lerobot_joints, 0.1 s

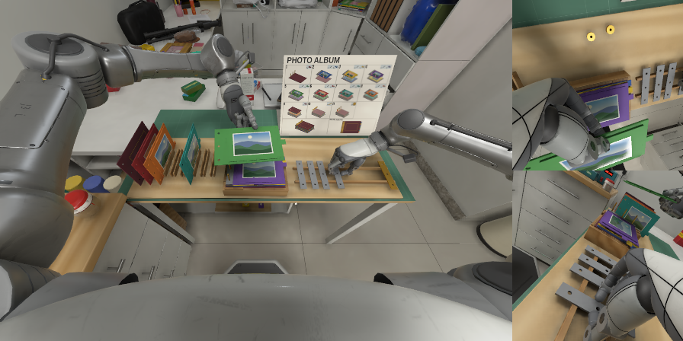R joints 34 78 -42 116 119 -61 -56, 471 -297 24, -12 13 -98, 2 99 13, 6, tips 17 35 122, 18 66 124, 7 48 73, -11 44 65. L joints 88 40 -95 70 -35 89 -116, 528 5 190, -87 -46 -15, -13 -6 99, 0, tips 17 -42 134, 18 -57 135, 7 -49 68, -11 -47 60. Torso joints 621. Base. Head 0 55. Camera 128 -2 541, 57 0 -82, 0 -100 0
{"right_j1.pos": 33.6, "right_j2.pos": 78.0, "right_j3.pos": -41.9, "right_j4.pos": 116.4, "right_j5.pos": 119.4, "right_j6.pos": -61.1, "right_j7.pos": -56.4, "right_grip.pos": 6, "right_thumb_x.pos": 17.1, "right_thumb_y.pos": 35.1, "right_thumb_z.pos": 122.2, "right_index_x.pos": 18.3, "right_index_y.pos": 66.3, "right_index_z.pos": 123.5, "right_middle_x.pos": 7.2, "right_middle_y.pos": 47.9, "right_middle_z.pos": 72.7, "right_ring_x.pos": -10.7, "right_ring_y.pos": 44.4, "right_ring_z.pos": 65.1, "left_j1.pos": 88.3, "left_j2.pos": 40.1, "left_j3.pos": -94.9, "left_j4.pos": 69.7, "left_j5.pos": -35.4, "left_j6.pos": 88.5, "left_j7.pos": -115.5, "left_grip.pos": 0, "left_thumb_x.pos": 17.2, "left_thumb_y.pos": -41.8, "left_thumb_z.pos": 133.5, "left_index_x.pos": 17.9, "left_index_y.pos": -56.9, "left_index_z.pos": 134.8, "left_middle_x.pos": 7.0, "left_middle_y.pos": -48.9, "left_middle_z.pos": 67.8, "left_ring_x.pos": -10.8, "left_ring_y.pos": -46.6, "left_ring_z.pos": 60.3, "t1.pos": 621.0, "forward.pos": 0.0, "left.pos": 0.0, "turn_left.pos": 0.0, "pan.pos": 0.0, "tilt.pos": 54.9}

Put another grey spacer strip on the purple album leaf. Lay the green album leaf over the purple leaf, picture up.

{"right_j1.pos": 33.4, "right_j2.pos": 77.8, "right_j3.pos": -42.1, "right_j4.pos": 116.3, "right_j5.pos": 119.1, "right_j6.pos": -60.9, "right_j7.pos": -56.5, "right_grip.pos": 0, "right_thumb_x.pos": 17.1, "right_thumb_y.pos": 39.8, "right_thumb_z.pos": 121.1, "right_index_x.pos": 18.5, "right_index_y.pos": 62.3, "right_index_z.pos": 122.0, "right_middle_x.pos": 7.2, "right_middle_y.pos": 47.9, "right_middle_z.pos": 72.7, "right_ring_x.pos": -10.7, "right_ring_y.pos": 44.5, "right_ring_z.pos": 65.6, "left_j1.pos": 83.8, "left_j2.pos": 33.9, "left_j3.pos": -94.5, "left_j4.pos": 62.6, "left_j5.pos": -33.6, "left_j6.pos": 92.0, "left_j7.pos": -122.6, "left_grip.pos": 0, "left_thumb_x.pos": 20.2, "left_thumb_y.pos": -70.3, "left_thumb_z.pos": 120.5, "left_index_x.pos": 23.3, "left_index_y.pos": -29.8, "left_index_z.pos": 119.9, "left_middle_x.pos": 7.0, "left_middle_y.pos": -48.6, "left_middle_z.pos": 67.6, "left_ring_x.pos": -10.8, "left_ring_y.pos": -45.9, "left_ring_z.pos": 60.7, "t1.pos": 622.9, "forward.pos": 0.0, "left.pos": 0.0, "turn_left.pos": 0.0, "pan.pos": 0.0, "tilt.pos": 54.9}
